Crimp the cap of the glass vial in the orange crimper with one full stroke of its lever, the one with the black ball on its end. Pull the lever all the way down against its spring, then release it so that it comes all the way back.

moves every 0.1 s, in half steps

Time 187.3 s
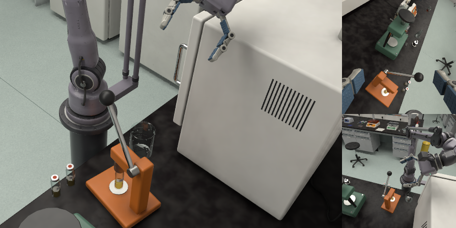C542 R521606422456558431411461524106

hold
R489504505503496501500
R472510511507490506492
R450518520511482511500
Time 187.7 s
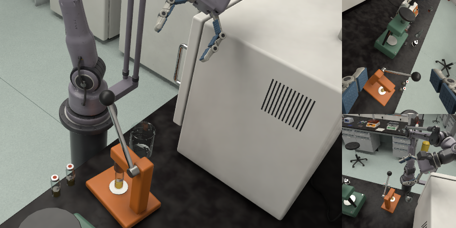C542 R519607423458558431411459520099

R431526528516474513492
R420534530522466517500
R415540530526460522492
R419542524529456523500
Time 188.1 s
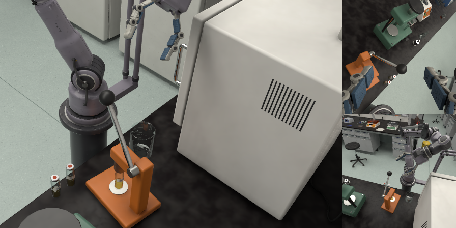C542 R500615430469565431417446487083

R431542515529456525495
R448538506529458523500
R465532499525462520497
R478524494520470518500
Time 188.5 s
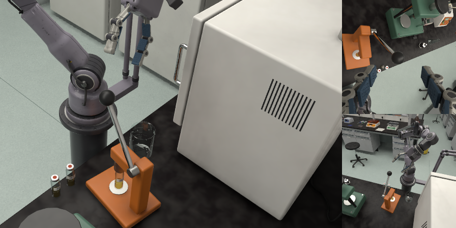C542 R491622432477574437433441455074

R488518492514478514500
R495510493509486507500
R498504496
hold
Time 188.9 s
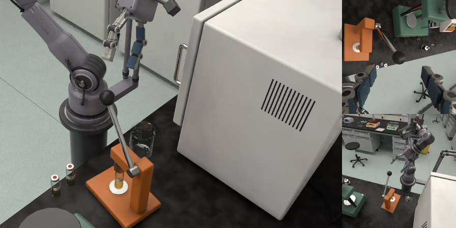C542 R489624430480577440443441443075

hold
R493518488500500500497
R488536475500502500493
R481552464
R480558461500502500500
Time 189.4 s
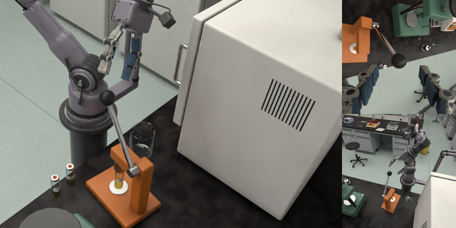C542 R487631426479577440442441444068

R482554462502502499497
R487542468501502497496
R491530478
R494520485
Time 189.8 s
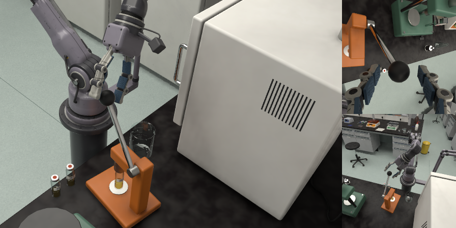C542 R484640419479578442441442444064

R497510493
R499502498500502500500
hold
R500500500500500500460
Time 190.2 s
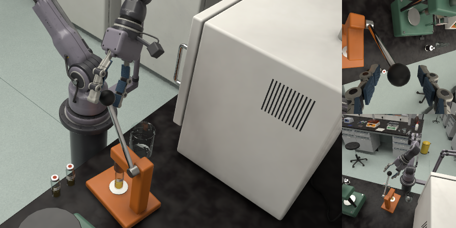C542 R483642418479578442440442444064

R500500500500500500460
R500500500500500500460
hold
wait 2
R500500500500500500460
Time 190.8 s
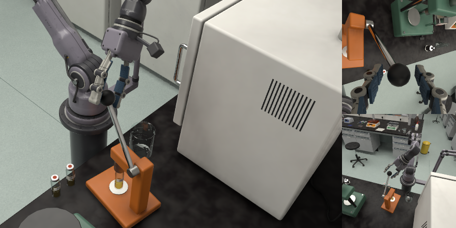C542 R483642418479578442440442444044

R500500500500500500460
R500500500500500500490
R500500500500500500490
R500500500500500500490
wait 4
R494506507501506502500
R486516514503514503500
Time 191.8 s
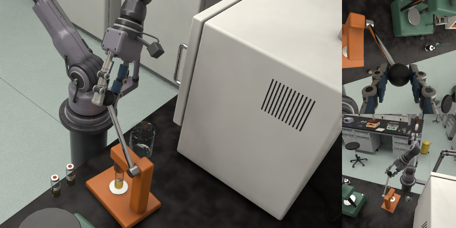C542 R483643418478578442440442445034

R477528522506522504500
R473536528508526503500
R471546529512530502500
R469554530513532501500
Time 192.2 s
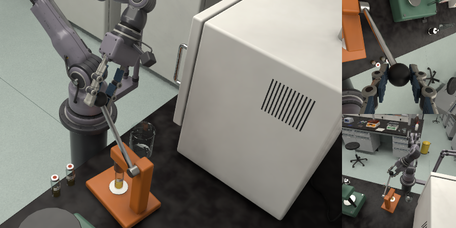C542 R479648423468580449433443453034

R471562529515532500500
R474568526514530497500
R476570521515528494500
R481570516514526492500
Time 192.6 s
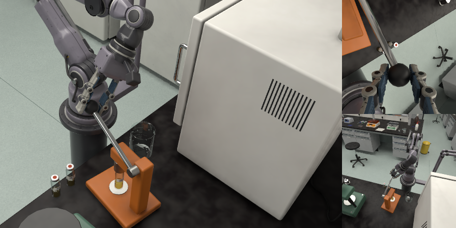C542 R473662430459585467421449466034

R485566510511520491500
R488558507507516491500
R493548503505512491500
R494540500504508494500
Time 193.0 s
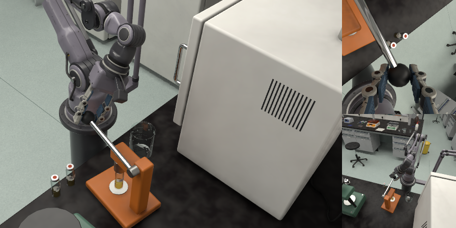C542 R471672432462590477414456473034

R496530500503506497500
R495524498501504497500
hold
R497512497
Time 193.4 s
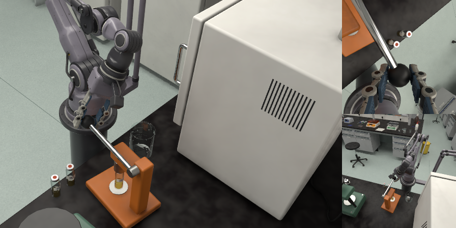C542 R471676432464591480412460475034

hold
hold
R498498496497496503500
R500480496497492508500
R503460492494486511500
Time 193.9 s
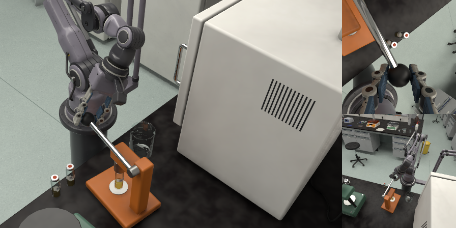C542 R471672432461589478415456473034

R506446489492480512500
R513440484489476511500
R518436480489472509500
R521438477487470505500
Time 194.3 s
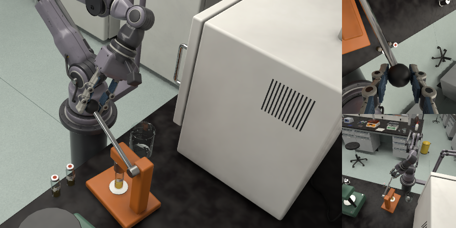C542 R474658428460584463425447461034

R524442473486468503500
R527448472487468501500
R529452471488470498500
R527460472490472497500
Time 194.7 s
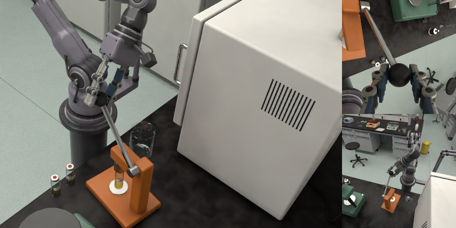C542 R479648423468580450434443451034

R523468478492476497500
R518476482494482496500
R513484488494488496530
hold
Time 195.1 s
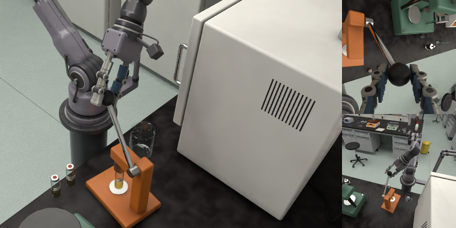C542 R483643418478579442440442444042

R502496499497498499500
hold
hold
hold
R505482513500500500509
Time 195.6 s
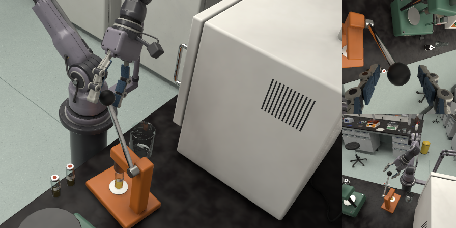C542 R483642418478578442441442444064

R511464526500500500523
R514448535
R516438539500500500518
R517432541
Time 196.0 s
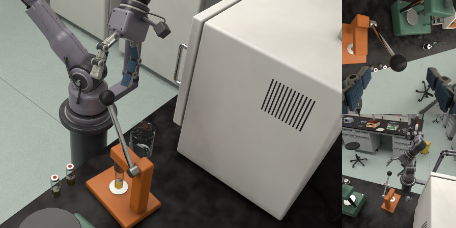C542 R486632425478578441441442445096

R516432539502500499510
R512440534
R508452525
R505472513
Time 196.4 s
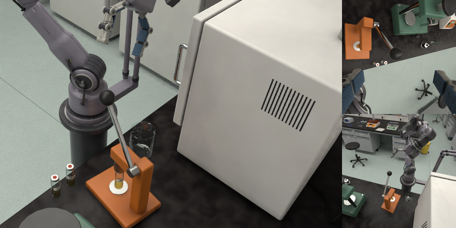C542 R488619432479578442440442444106

hold
hold
hold
hold
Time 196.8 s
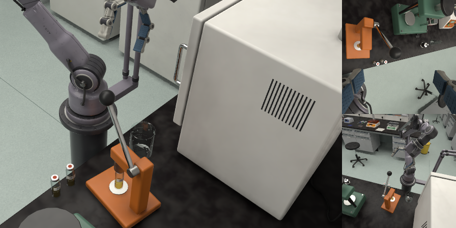C542 R488618433478578442440442444106

hold
hold
hold
hold
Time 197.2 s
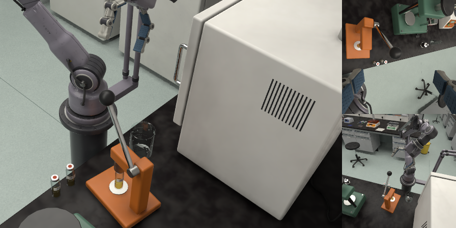C542 R488618433478578442440442444106

done
